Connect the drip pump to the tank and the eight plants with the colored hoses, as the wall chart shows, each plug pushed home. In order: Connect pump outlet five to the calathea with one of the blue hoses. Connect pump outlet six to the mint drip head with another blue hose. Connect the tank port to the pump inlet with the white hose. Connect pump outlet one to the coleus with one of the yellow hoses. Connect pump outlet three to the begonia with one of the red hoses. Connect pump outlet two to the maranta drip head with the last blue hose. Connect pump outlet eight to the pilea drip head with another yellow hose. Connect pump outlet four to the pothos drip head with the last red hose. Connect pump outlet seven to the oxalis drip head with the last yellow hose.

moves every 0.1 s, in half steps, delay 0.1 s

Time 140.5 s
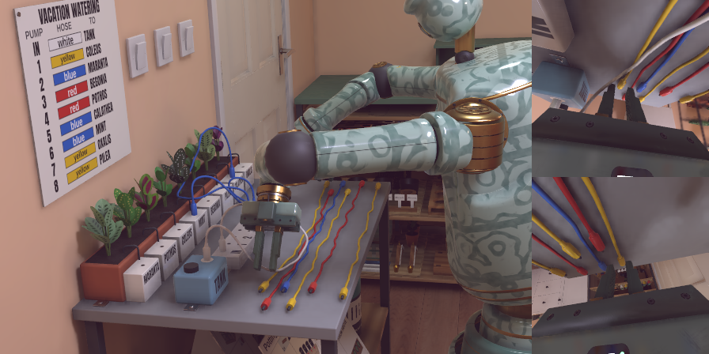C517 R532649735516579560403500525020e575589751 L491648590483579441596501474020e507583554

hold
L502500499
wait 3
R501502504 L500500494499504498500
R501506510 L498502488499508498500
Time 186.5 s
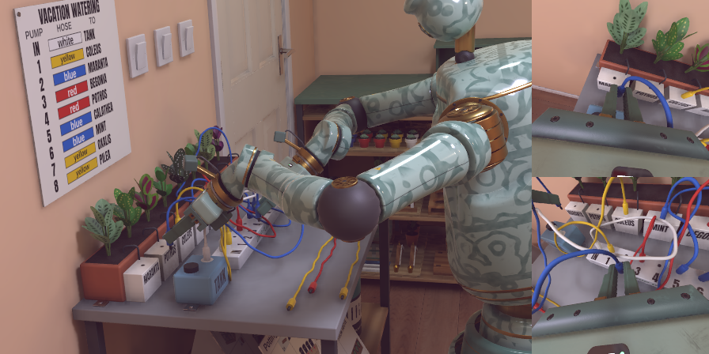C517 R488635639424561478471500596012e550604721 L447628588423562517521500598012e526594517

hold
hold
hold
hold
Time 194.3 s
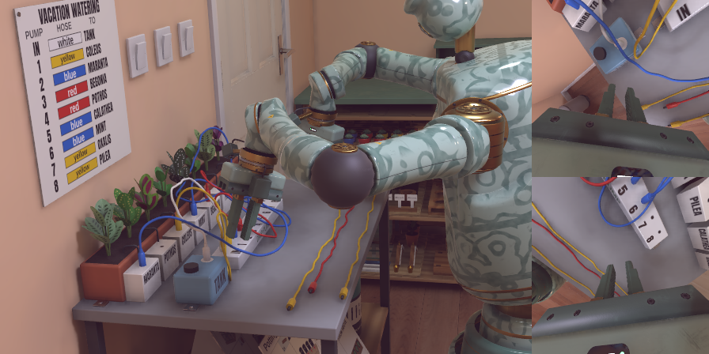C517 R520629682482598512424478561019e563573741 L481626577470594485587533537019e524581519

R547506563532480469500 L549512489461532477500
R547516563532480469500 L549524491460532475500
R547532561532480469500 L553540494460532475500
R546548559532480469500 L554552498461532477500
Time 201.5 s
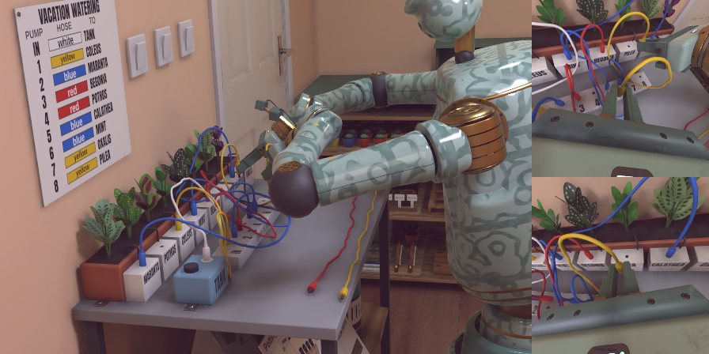C517 R476629700421561505507499600012e571594748 L495622662449562560575499566012e508599560

R466512513
R457516516
R459518515
R464518512
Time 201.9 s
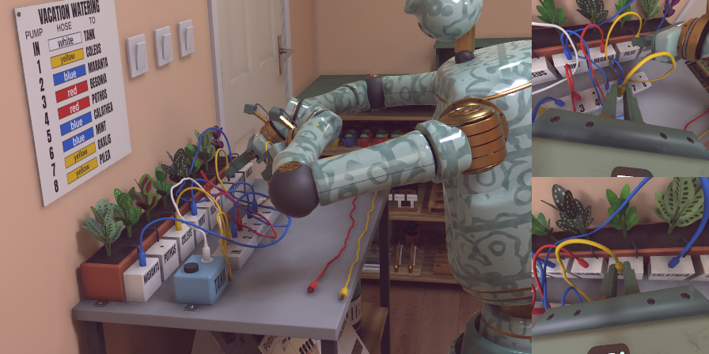C517 R469632702421561506507499600012e569595746 L495622662449562559575499566012e508599560

R479514507
R492508502
R500502500
hold
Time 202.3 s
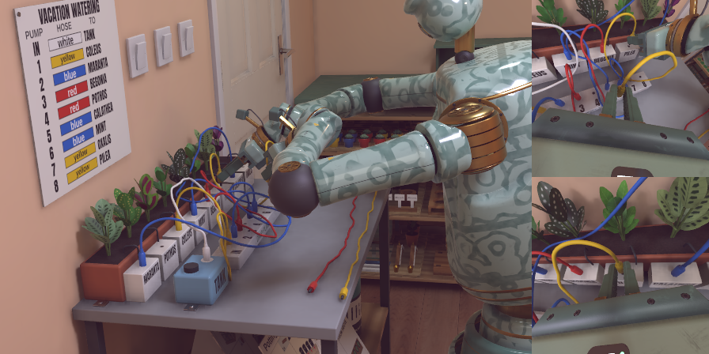C517 R465634704421561506507499600012e567597744 L495622662449562560576499566012e508599560

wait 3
R500500500
R500502500
R500506500
R500508500
R499510498
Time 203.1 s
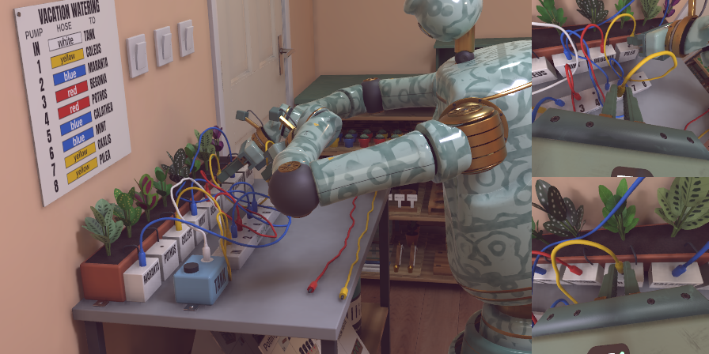C517 R464636704421561506507499600012e567598744 L495622662449562560575499566012e508599560

R501510497
R502512499
R500516500
R502516499
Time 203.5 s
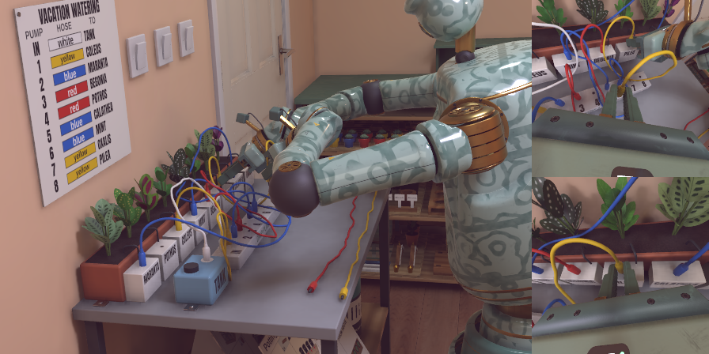C517 R464637704421560506507499600012e567599744 L495622662449562560576499566012e508599560

R502518499
R502522499 L500500500
R500524500
R500526500499500496500
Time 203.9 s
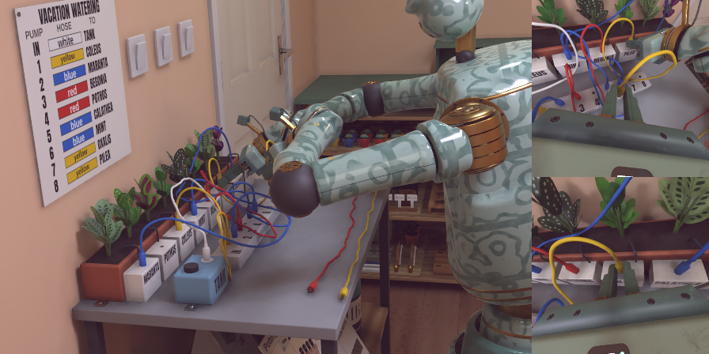C517 R464638704420559506507499600012e567600744 L495622662449562560576499566012e508599560

R502526499
R500530500
R500536500
R498502501500500500500
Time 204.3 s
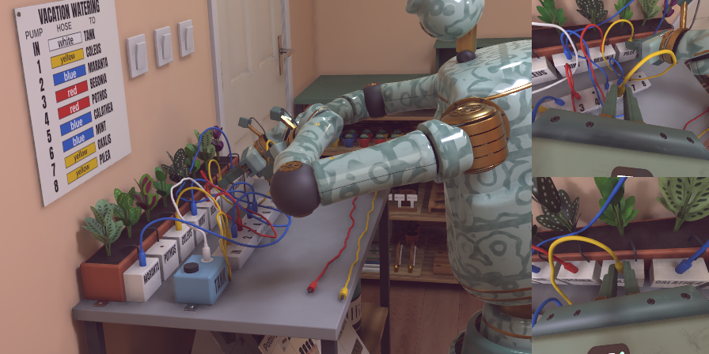C517 R464639704419558506507499600012e567601743 L495622662449562560576499566012e508599560

hold
hold
hold
hold
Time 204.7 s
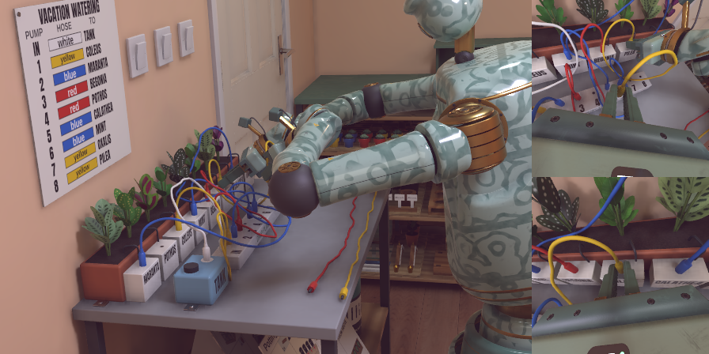C517 R464639704419558506507500600012e567601744 L495622662449562560575499566012e508599560

hold
R498500501
R498496501
hold
hold
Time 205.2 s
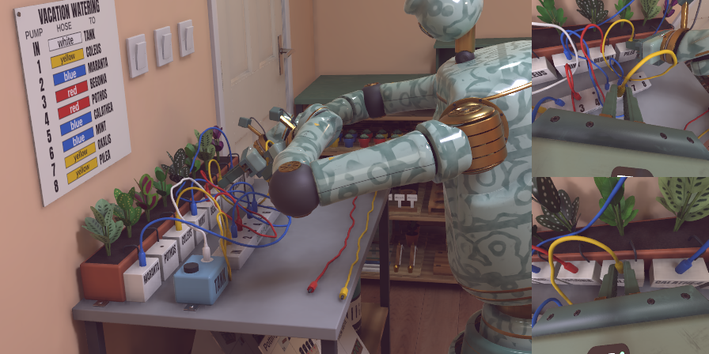C517 R464639704419559506507500600012e567600744 L495622662449562560575499566012e508599560

hold
R498496501500500500510
R498496501500500500507
R498496501501500502500
hold
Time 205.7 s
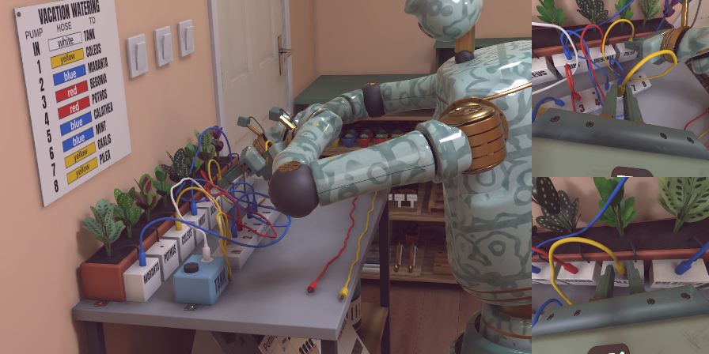C517 R464639704419559506507500600020e567600744 L495622662449562560575499566012e508599560

R506494500
R515484500
R530466497
R549446497
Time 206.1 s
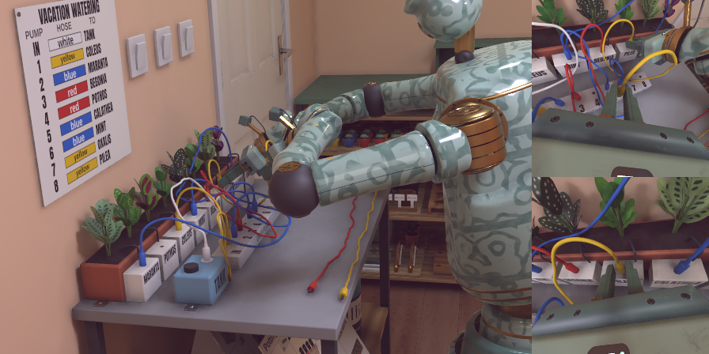C517 R465637704419558506507500600019e568600744 L495622662449562560576499566012e508599560

R564432503 L504500505
R570428515 L507500515
R565438538 L515502533
R557454568 L521506554
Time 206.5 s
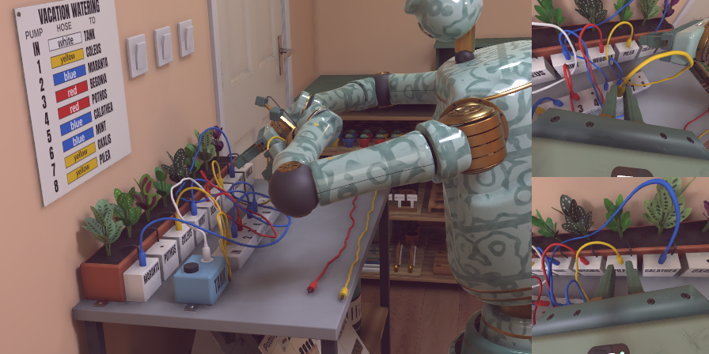C517 R479623706419558506507500600019e579592753 L495623664449562560576499566012e507599564

R548470592 L527512571
R540482607 L529518579501500502500
R533486605 L525526572
R529488591 L516540558
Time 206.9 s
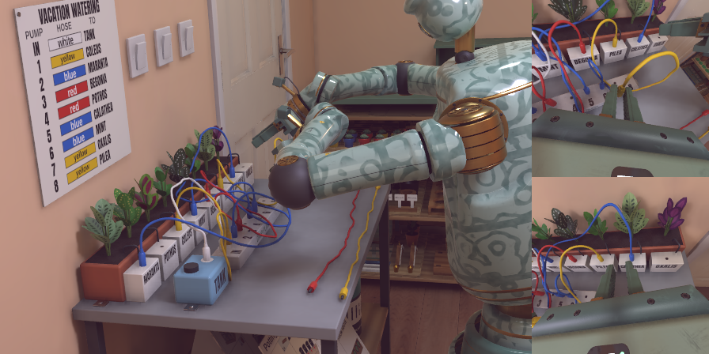C517 R487618722419558506507500600019e593589759 L500625677449562559575500566012e508601576

R522490569 L506542538
R515494546 L500538521
R507496523 L498526507
hold
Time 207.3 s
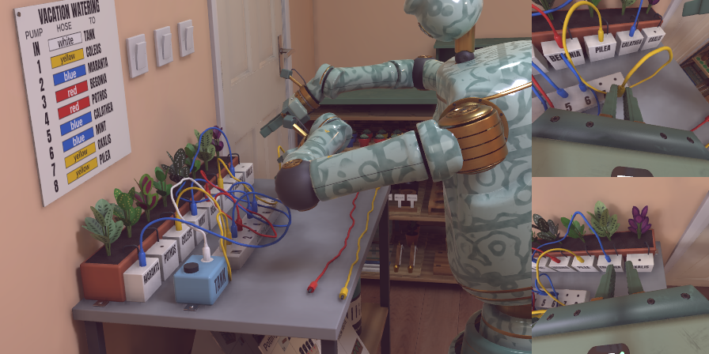C517 R492616738419558505507500600019e605587762 L501634687448562559575500566012e511606585

hold
R502500499
hold
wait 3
L492502507
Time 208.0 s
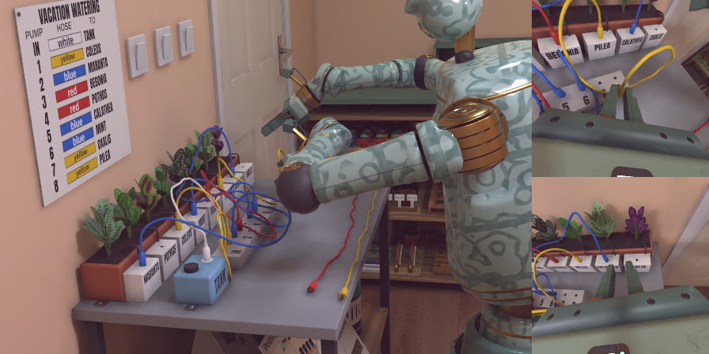C517 R493616739419558506507500600019e605587762 L501635687448562560576500566012e511606585

L481504514
L468510525
R500498500 L460514532
L459518530
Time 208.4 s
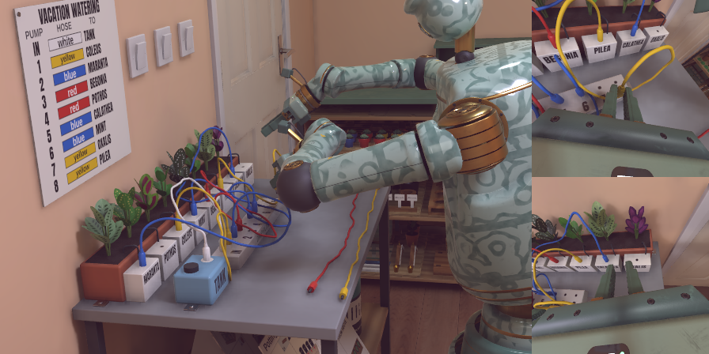C517 R493616739419558506507500600019e605587762 L496637691448562559575500566012e512606588

L468518525
L481514514
L494508506
hold
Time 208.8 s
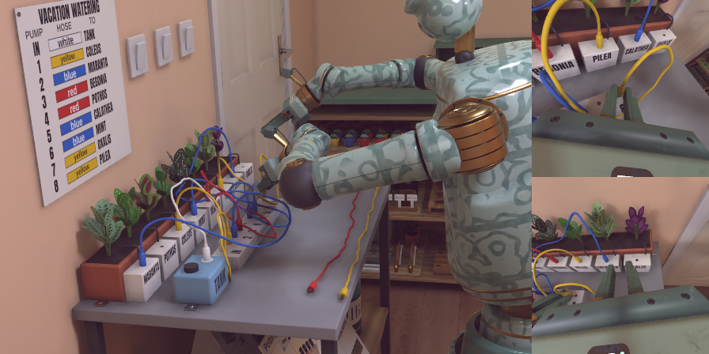C517 R492616739419558506507500600019e605587762 L490640695449562560575500566012e513607590

L500500500
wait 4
L502500499
L501504497
L500508500
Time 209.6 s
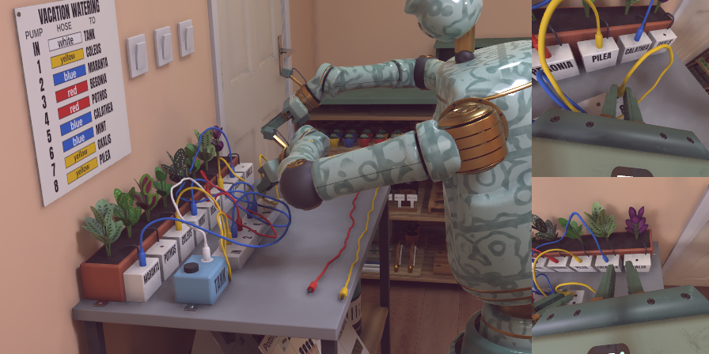C517 R492616739419558506507500600019e605587762 L490641695448562560575500566012e513607591

L498508501
L501510502
L502510499
L502512499
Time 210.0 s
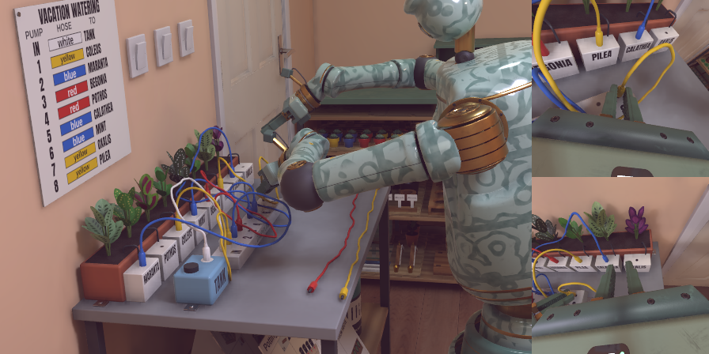C517 R493616739419558506507500600019e605587762 L490643695448561560575500566012e513608591

L500514500
L502518499
L502518499
L500522500
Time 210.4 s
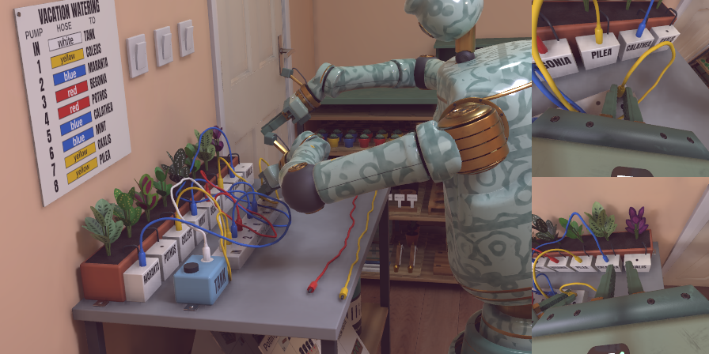C517 R493616739419558506507500600019e605587762 L490644695448561560575500566012e513609591

L500524500
L500522500
L500526500
L500532500
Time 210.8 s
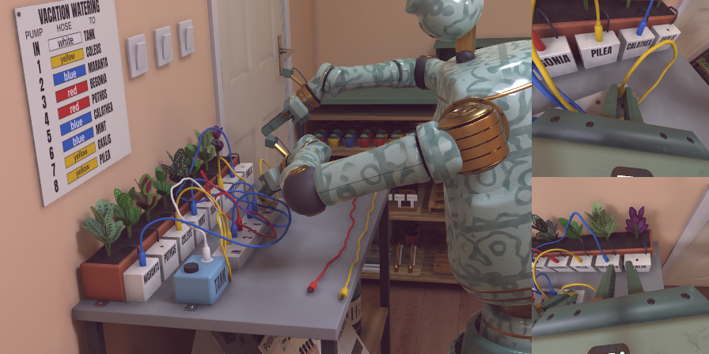C517 R493616739419558506507500600019e605587762 L490645695447560561576500566012e514610590

L498502501500500500500
L498502501497500497500
hold
hold
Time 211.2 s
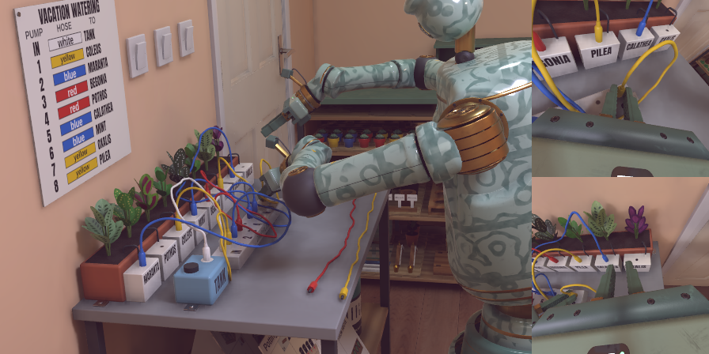C517 R492616739419558506507500600019e605587762 L490645695448560560576500565012e513609590

hold
hold
L500500500497500497500
L500498500
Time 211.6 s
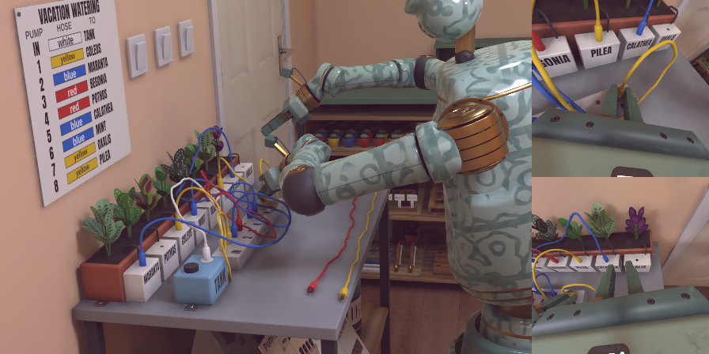C517 R493616739419558506507500600019e605587762 L490645695448561560576500565012e514609591

hold
hold
hold
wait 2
L502498499501500502510
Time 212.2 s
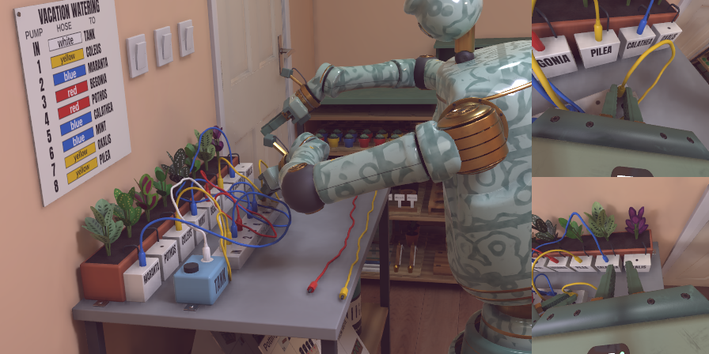C517 R492616739419558506507500600019e605587762 L490645695449562559576500565012e513609591

L502498499501500502507
hold
hold
R504500499502498499500 L505492494
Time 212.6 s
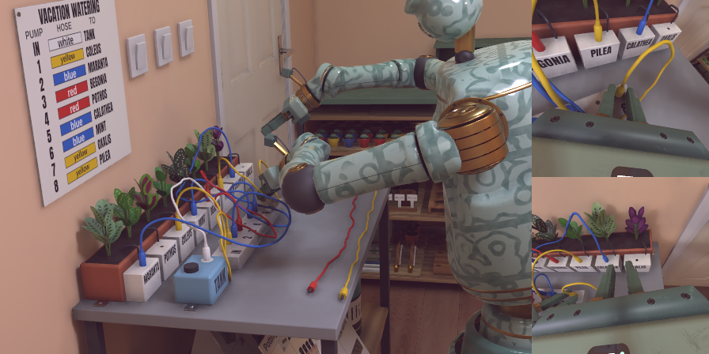C517 R492616739419558506507500600019e605587762 L490645695448561560576500565019e514609591

R508498498503496497500 L510480486
R513496496506494492500 L523460472
R522494495510490486500 L539438456
R529498493513486481500 L546428439495502497500
